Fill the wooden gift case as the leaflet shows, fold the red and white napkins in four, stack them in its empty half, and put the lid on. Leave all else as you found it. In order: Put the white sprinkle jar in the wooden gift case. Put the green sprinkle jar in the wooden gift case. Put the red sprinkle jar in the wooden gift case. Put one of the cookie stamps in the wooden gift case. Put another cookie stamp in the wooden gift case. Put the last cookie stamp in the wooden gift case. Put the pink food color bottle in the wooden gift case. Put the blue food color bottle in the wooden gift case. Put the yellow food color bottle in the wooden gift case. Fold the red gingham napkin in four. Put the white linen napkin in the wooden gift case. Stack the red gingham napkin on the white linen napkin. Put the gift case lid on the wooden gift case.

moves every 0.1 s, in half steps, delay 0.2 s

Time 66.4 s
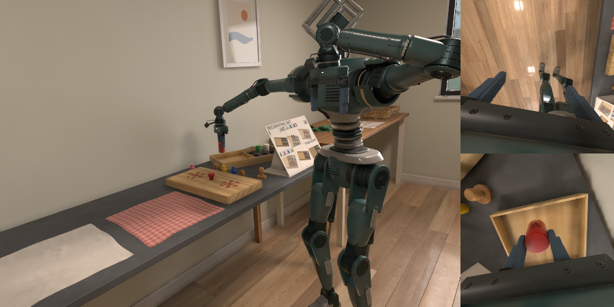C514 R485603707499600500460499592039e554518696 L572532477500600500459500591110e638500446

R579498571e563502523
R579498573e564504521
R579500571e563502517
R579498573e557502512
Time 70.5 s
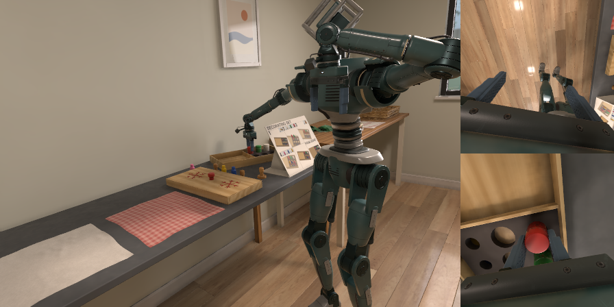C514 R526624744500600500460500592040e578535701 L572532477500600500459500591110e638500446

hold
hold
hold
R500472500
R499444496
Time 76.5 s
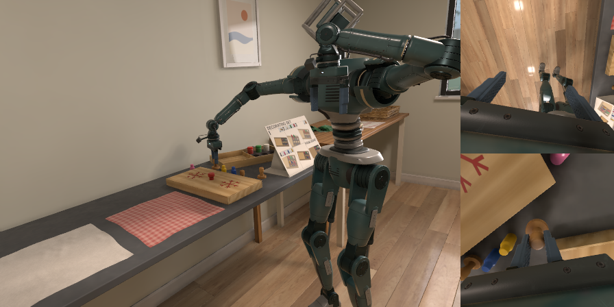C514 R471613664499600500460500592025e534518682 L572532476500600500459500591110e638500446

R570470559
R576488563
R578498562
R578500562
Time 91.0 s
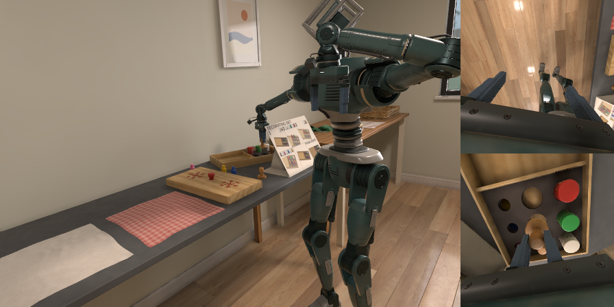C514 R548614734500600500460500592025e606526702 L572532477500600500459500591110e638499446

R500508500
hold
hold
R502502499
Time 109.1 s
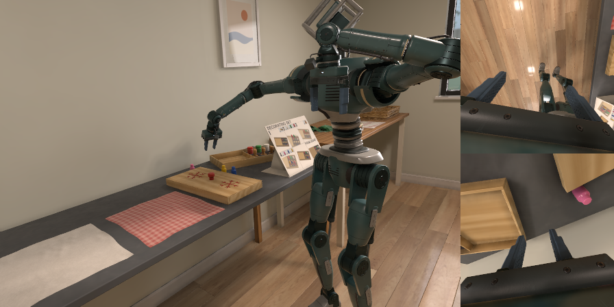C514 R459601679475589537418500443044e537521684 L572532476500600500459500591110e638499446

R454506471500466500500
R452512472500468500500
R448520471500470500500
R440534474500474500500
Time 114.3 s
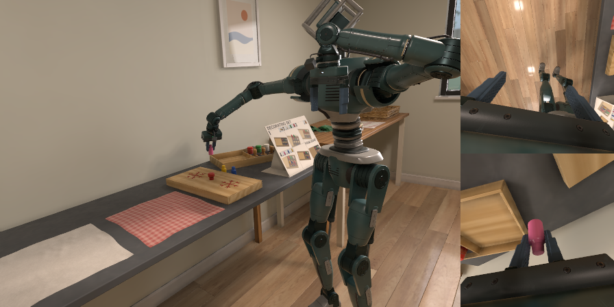C514 R467602684485589543406500467027e539521685 L572532477500600500459500591110e638499446

R562500528500536500500
R560500526500536500500
R560498526500536500500
R558498527500536500500
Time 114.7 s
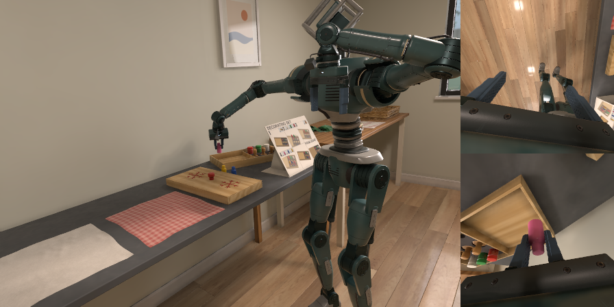C514 R480602690496589545400500492027e545519690 L572532477500600500459500591110e638499446

R559498524499536498500
R559498524499536498500
R560498526500536500500
R560500526500536500500
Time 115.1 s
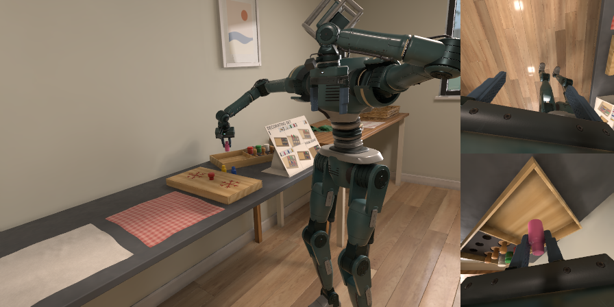C514 R494602696510589544403500522027e551518694 L572532477500600500459500591110e638499446

R559500524500536500500
R558498523500534500500
R558498523500534500500
R559498524500536500500
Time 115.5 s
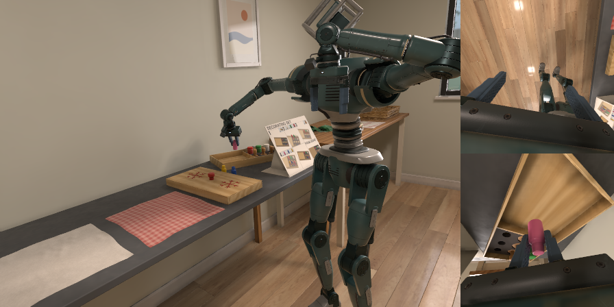C514 R505602701520589541410500544027e557516698 L572532477500600500459500591110e638499446

R559498524500536500500e536498513 Le502500499
R561500524499534498500
R575502528499530498500
R592502535502526499500
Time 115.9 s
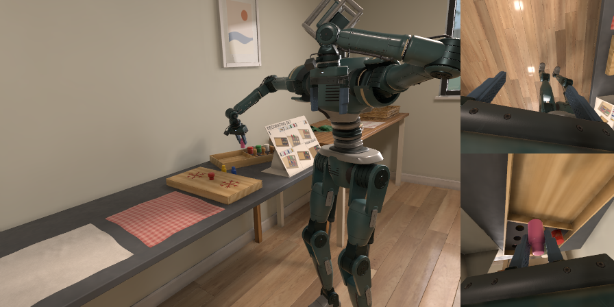C514 R517601705529589534425500566027e565515701 L572532476500600500459500591110e638499446

R601502536500522500500e582482517
R601502536500522500500e582486512
R601504536500522500500
R601504536500522500500
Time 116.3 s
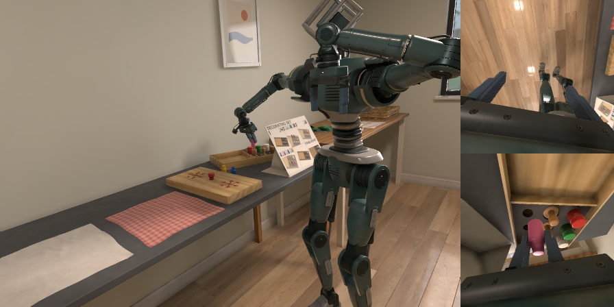C514 R539602713536589528440500580027e581511704 L572532477500600500459500591110e638499446

R601504536500522500500
R599504536500522500500e566482495
R589516531500518500500e555494494
R572530524499514498500e537504496
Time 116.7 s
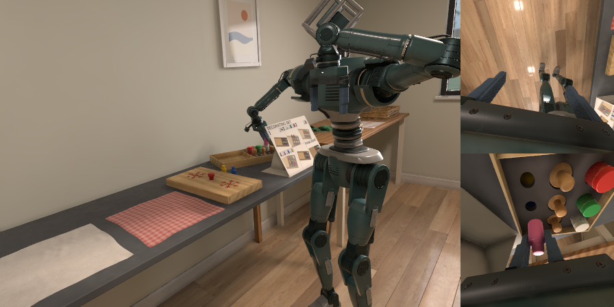C514 R558603720540589522452500588027e596506704 L572532476500600500459500591110e638499446

R541540514499508498500
R513542506500504500500
R498528501
R498510501
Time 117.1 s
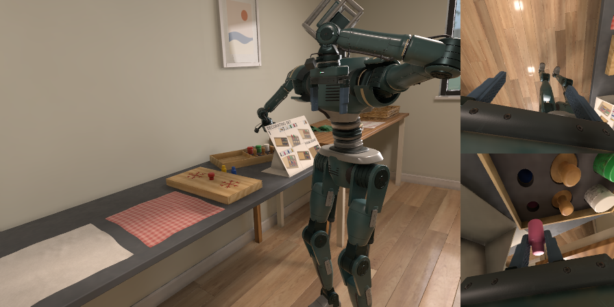C514 R570609724542589518460500592027e599508703 L572532477500600500459500591110e638499446

hold
hold
R502506499
R502516499
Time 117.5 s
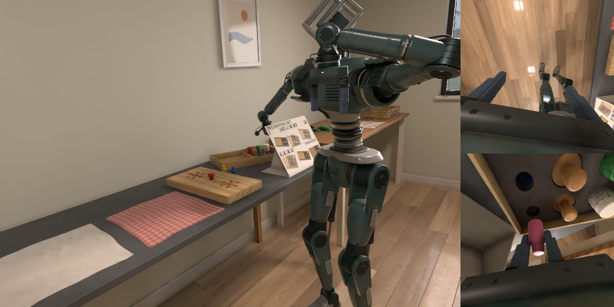C514 R570612724542589518460500592027e598509704 L572532476500600500459500591110e638499446

R502524499
R502526499
R502526499
R500526500e488518502
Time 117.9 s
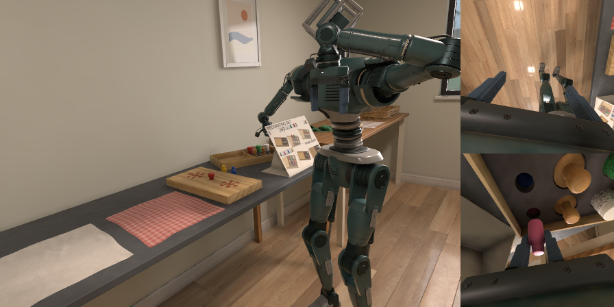C514 R571616724542589518460500592027e596511704 L572532477500600500459500591110e638499446

R501520502
R500514500
R500508500
hold
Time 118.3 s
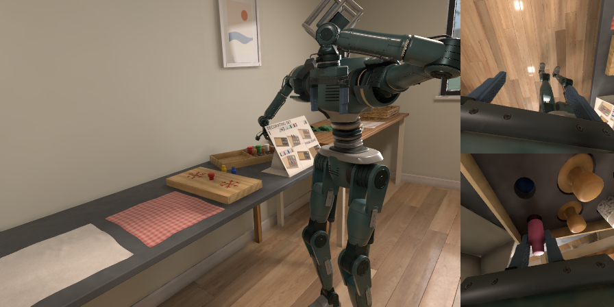C514 R571620724542589518460500592027e593513704 L572532477500600500459500591110e638499446

hold
hold
R501502497
R499506498
R499510498
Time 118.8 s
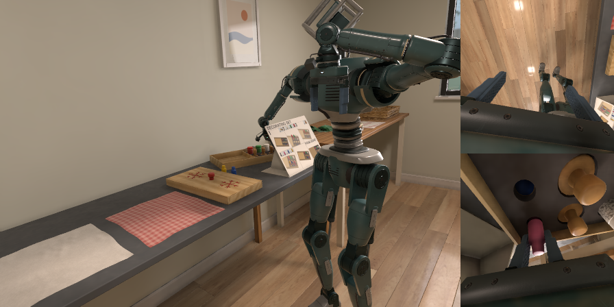C514 R571621724542589518460500592027e593513704 L572532477500600500459500591110e638499446

R500512500
R500510500
R500506500
hold
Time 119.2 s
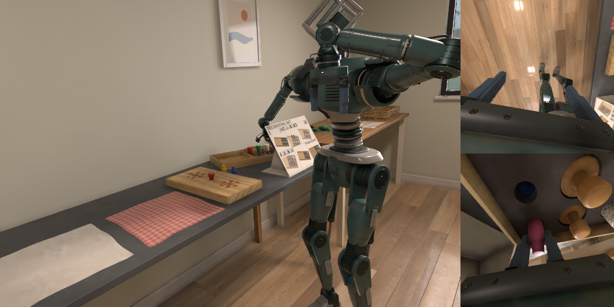C514 R571623724542589518460500592027e591514704 L572532477500600500459500591110e638499446

hold
R500502500
R500506500
R498508501
R500508500
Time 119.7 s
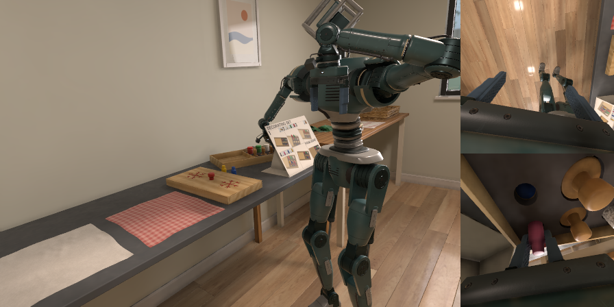C514 R571624724542589518460500592027e591515704 L572532477500600500459500591110e638499446

R500508500
R500506500
hold
hold
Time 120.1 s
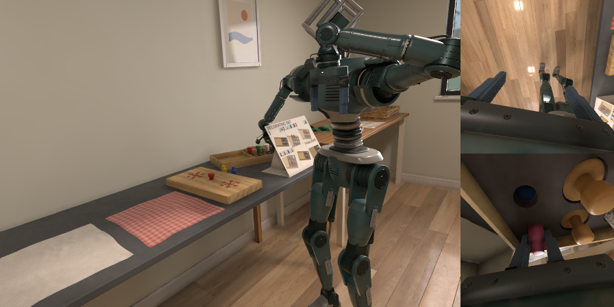C514 R571626724542589518460500592027e590515704 L572532476500600500459500591110e638499446

R500502500500500500510
hold
hold
hold
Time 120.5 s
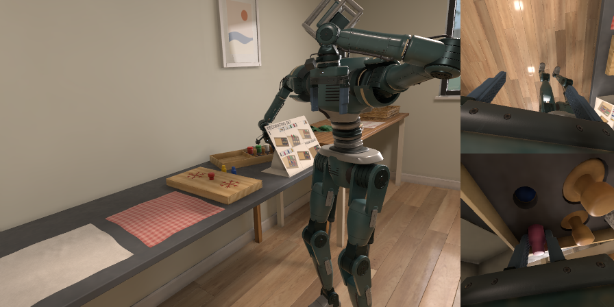C514 R571626724542589518460500592037e589516704 L572532477500600500459500591110e638499446

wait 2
R500474500
R497446499e537476498
R487420494e543466496
R472410486e532464495
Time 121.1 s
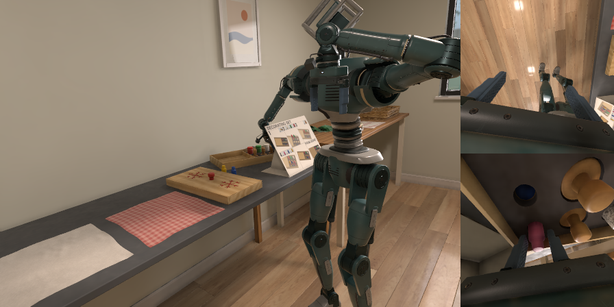C514 R570621724542589518460500592037e593513704 L572532477500600500459500591110e638499446

R451416474500500500500e516474497
R432434462499500503500e494492500
R420460449496500508500
R412482439494500513500
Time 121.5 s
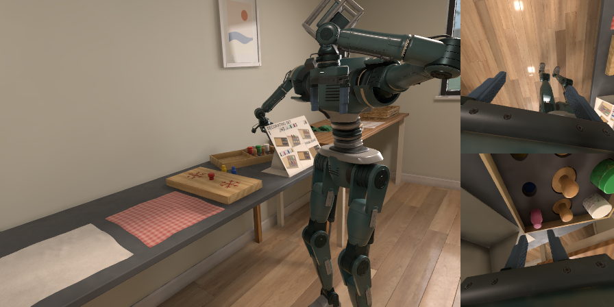C514 R559602718540590518460500592037e597508704 L572532477500600500459500591110e638499446

R409494431492500515500e459518503
R409500429492500515500e454522503
R411502431494500515500e449522500
R413502430494500515500
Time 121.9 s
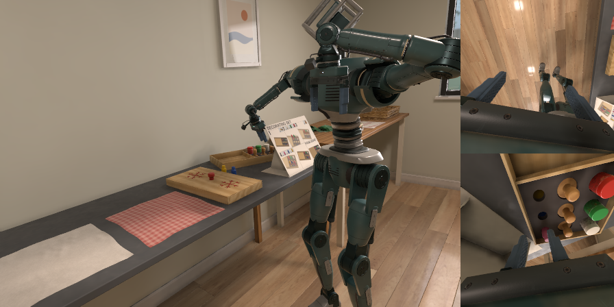C514 R542601705532594514460500592037e589511704 L572532476500600500459500591110e638499446

R413502430492500515500
R411500431492500515500
R413502430494500515500
R414502428494500515500
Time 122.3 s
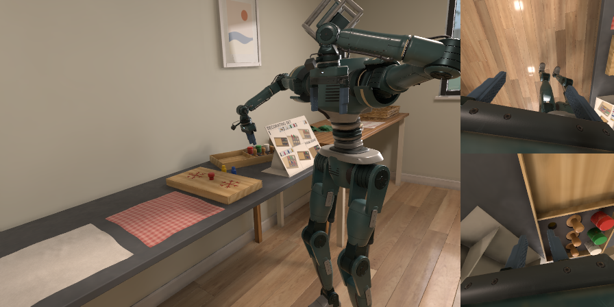C514 R524601691522597510460500592037e576514703 L572532476500600500459500591110e638500446

R423504422494500515500
R433504415492500513504
R445506407494500513500
R452508400494500513500
